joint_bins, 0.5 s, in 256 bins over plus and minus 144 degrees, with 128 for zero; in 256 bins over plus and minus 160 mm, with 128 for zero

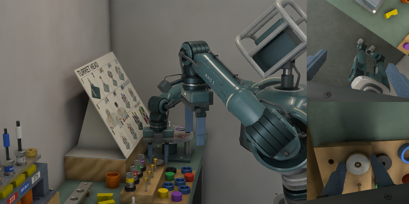R joints 104 39 -110 102 -82 77 -41, 463 -169 1037, 1 0 -100, -98 -19 -1, 45. L joints 159 71 -116 118 129 -115 71, 279 320 1293, -1 0 -100, 34 -94 0, 110. Torso joints 482. Base. Camera 152 1551 1670, 18 -96 -23, -98 -18 -1

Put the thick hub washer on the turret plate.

129 129 129 128 129 129 128 71 128 128 128 128 128 128 128 255 128 128 128 128
